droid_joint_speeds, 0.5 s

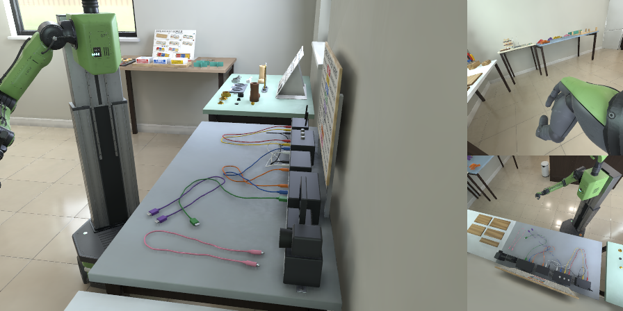R joints -6 44 91 -44 114, 519 -495 83, 68 14 -72, 22 -98 2, 11, tips 18 28 107, 18 65 108, 7 44 74, -10 40 66. Torso joints 763. Base. Camera 1780 -343 663, -78 47 -41, 52 86 0

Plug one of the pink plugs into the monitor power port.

[0.01, -0.01, 0.00, -0.01, -0.02, 0.88, 0.000, 0.000, 0.000, 0.000, 0.000, 0.000, 0.000, 0.000, 0.000, 0.000, 0.000, 0.000, 0.000, 0.128, 0.007, 0.220]
